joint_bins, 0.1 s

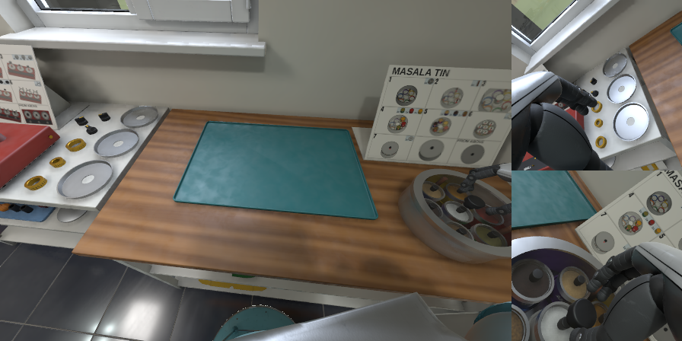R joints 98 129 -96 113 104 -44 -27, 287 -580 116, 6 -2 -100, 100 4 6, 44, tips 15 17 124, 24 76 125, 6 76 125. L joints 35 105 18 112 106 -89 26, 387 415 398, 0 0 -100, -100 0 0, 96, tips 15 12 123, 21 -106 124, 4 -106 125. Torso joints 244. Base. Head -11 50. Camera 169 -15 493, 62 -13 -77, -20 -98 0

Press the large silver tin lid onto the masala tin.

127 128 141 129 131 118 132 119 128 128 128 128 128 128 128 128 128 128 128 128 128 128 128 128 255 128 128 128 128 128 128 128 128 128 128 128 128 128 128 128
